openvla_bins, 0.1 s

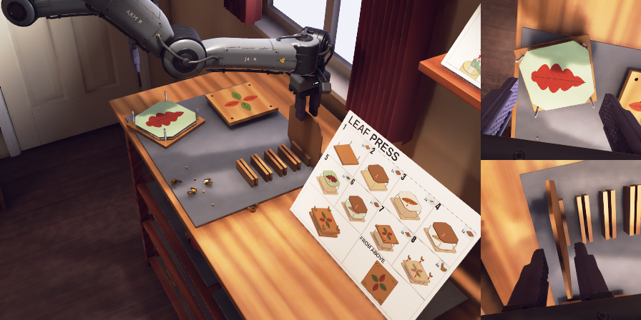R 177 -126 1472, 0 76 65, -88 31 -36, 32. L -250 -283 1588, -1 76 65, 88 -30 37, 94. Base. Camera 1024, 1 -76 -65

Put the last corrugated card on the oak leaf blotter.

128 128 128 128 127 129 1 128 128 128 128 128 128 254 128 128 128
